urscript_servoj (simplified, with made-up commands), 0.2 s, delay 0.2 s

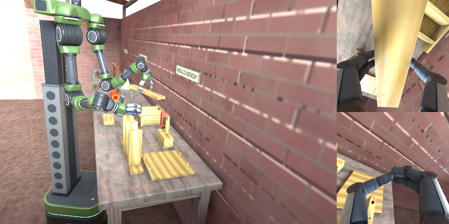R joints 43 -2 110 61 -98 -14, 549 -368 356, 97 22 -10, 23 -72 66, 0, tips 0 -7 129, 12 5 129, -12 8 131. L joints -15 10 123 -37 -108 -140, 492 182 347, -3 2 -100, 69 72 -1, 68, tips 0 43 145, 12 -43 146, -12 -43 146. Torso joints 749. Base. Camera 720 -1509 745, -2 95 -31, 100 5 8
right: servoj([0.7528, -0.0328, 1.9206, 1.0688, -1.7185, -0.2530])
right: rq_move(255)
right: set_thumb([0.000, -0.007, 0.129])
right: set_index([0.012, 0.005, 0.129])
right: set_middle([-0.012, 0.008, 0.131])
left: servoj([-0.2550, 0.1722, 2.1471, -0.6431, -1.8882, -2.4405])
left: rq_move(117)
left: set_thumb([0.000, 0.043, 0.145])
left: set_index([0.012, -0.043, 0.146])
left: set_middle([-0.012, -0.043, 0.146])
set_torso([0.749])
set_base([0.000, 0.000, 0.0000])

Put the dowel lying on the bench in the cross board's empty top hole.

right: servoj([0.7548, -0.0337, 1.9215, 1.0694, -1.7193, -0.2536])
right: set_thumb([0.000, -0.005, 0.128])
right: set_index([0.012, 0.004, 0.129])
right: set_middle([-0.012, 0.002, 0.128])
left: servoj([-0.2566, 0.1734, 2.1503, -0.6445, -1.8920, -2.4427])
left: rq_move(148)
left: set_thumb([0.000, 0.007, 0.137])
left: set_index([0.012, -0.011, 0.139])
left: set_middle([-0.012, -0.011, 0.139])
